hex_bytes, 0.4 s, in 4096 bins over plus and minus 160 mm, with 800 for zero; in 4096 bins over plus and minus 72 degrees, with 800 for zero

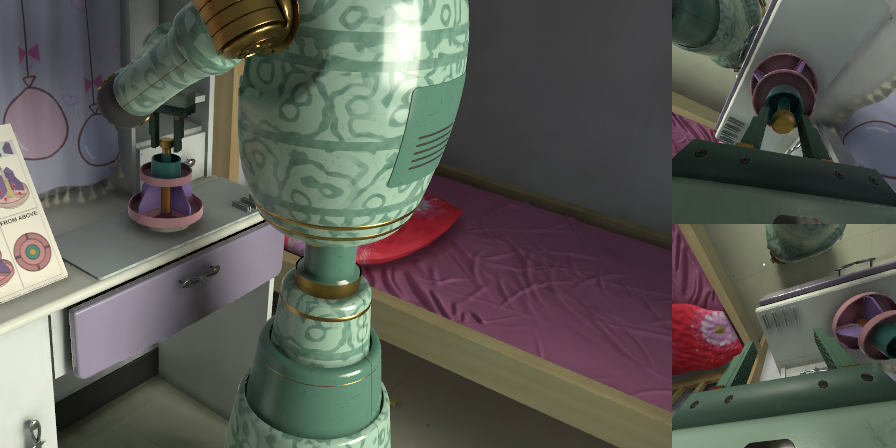R -111 540 1596, 1 100 0, -62 1 -79, 80. L -302 563 1487, 0 100 0, -96 1 28, 41. Base. Camera 752, 5 43 90, 99 -11 0

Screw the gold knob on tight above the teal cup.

80080080080080080045B8087F67408008008009FB800800800
